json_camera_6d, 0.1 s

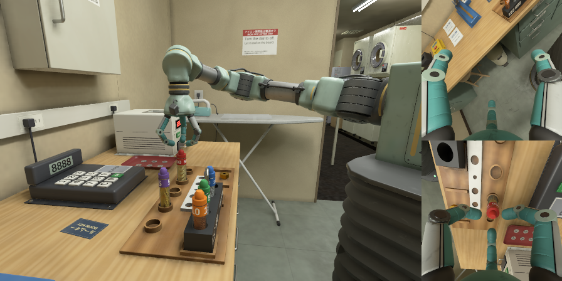R -90 13 680, 1 97 23, -85 -11 52, 39, tips 0 -28 133, 24 14 132, -24 14 133. L 263 23 79, -68 60 43, 41 -17 90, 142, tips 0 82 147, 71 -41 147, -71 -41 147. Base. Camera 308, 0 -97 -23
{"right": {"position": [-0.090, 0.013, 0.680], "rotation": [-0.528, 0.196, -0.827, -0.849, -0.113, 0.516], "gripper": 0.039, "thumb": [0.000, -0.028, 0.133], "index": [0.024, 0.014, 0.132], "middle": [-0.024, 0.014, 0.133]}, "left": {"position": [0.263, 0.023, 0.079], "rotation": [-0.613, -0.779, 0.130, 0.410, -0.173, 0.895], "gripper": 0.142, "thumb": [0.000, 0.082, 0.147], "index": [0.071, -0.041, 0.147], "middle": [-0.071, -0.041, 0.147]}, "base": [0.000, 0.000, 0.000]}

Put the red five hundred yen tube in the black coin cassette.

{"right": {"position": [-0.093, 0.021, 0.693], "rotation": [-0.501, 0.206, -0.841, -0.865, -0.114, 0.488], "gripper": 0.039, "thumb": [0.000, -0.027, 0.132], "index": [0.024, 0.013, 0.132], "middle": [-0.024, 0.014, 0.133]}, "left": {"position": [0.263, 0.023, 0.079], "rotation": [-0.613, -0.779, 0.130, 0.410, -0.174, 0.895], "gripper": 0.142, "thumb": [0.000, 0.082, 0.147], "index": [0.071, -0.041, 0.147], "middle": [-0.071, -0.041, 0.147]}, "base": [0.000, 0.000, 0.000]}
